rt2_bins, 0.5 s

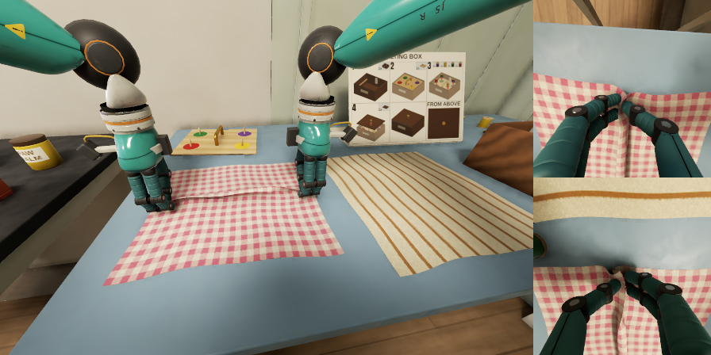R 490 -142 18, 0 0 -100, -100 -2 0, 6, tips 0 -10 146, 12 12 147, -12 13 147. L 486 147 18, 0 1 -100, 100 1 0, 0, tips 0 8 147, 12 -9 148, -12 -9 147. Base. Head -9 34. Camera 194 -13 255, 82 -12 -56, -15 -99 0

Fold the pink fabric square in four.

0 128 128 128 128 128 128 255 128 140 122 128 118 124 128 117 124 128 128 129 128 128 128 255 128 112 119 128 138 122 128 138 122 128 128 128 128 128
